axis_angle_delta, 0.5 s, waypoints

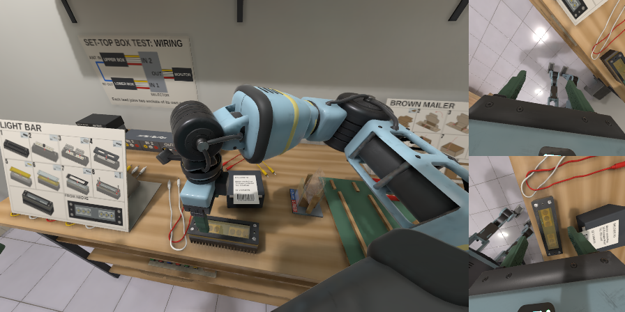R 405 -51 147, 0 0 -100, 87 -49 0, 80. L 372 270 260, 0 -1 -100, 0 -100 1, 80. Base. Head -21 39. Camera 194 -31 472, 72 -28 -63, -36 -93 0

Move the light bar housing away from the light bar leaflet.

right position: -0.4 -0.7 -1.6; gripper: 7.7
left position: 0.0 0.0 0.0
base: 0.0 0.0 0.0
